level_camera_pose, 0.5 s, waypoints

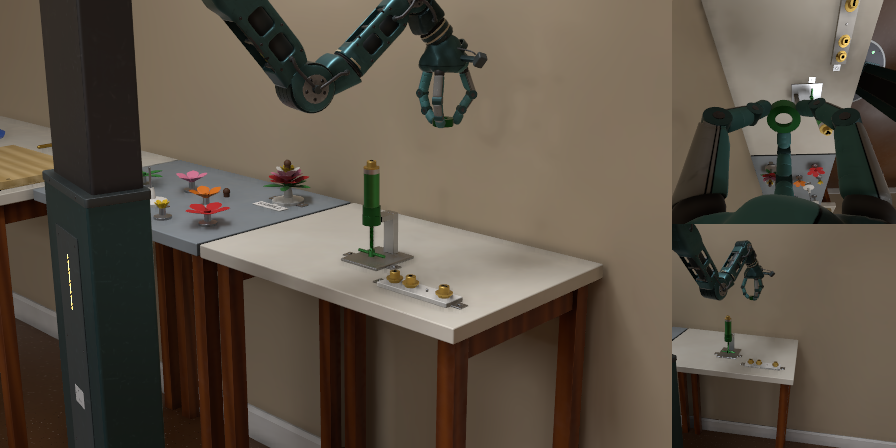R 207 367 2001, 1 100 0, -98 1 -21, 35, tips 0 -26 152, 22 13 153, -23 14 152. Base. Camera 663, 0 28 96, 100 1 0
R552592750501600500402501479035t500500500i500500500m500500500 B500500500

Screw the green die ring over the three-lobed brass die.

R523600752500600500406500465021t500507498i489493495m510494496
